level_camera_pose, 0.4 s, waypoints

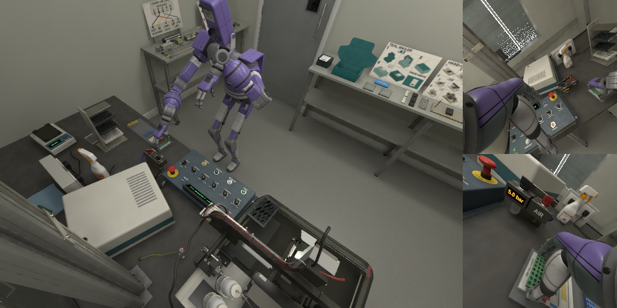R -403 1071 976, -1 100 -1, -63 -1 -77, 73, tips 15 3 124, 24 91 126, 6 90 125, -10 43 56. L -98 677 935, 0 100 0, 64 0 76, 96, tips 15 12 123, 21 -106 124, 4 -106 125, -13 -107 122. Base. Camera 1855, 4 77 64, 100 -5 0
R399768494499600499437499423073t500500500i500500500m500500500r500500500 L476669484500600500564500576096t500500500i500500500m500500500r500500500 B500500500

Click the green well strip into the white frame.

R399767494499600500437499423078t500497500i500501500m500503500
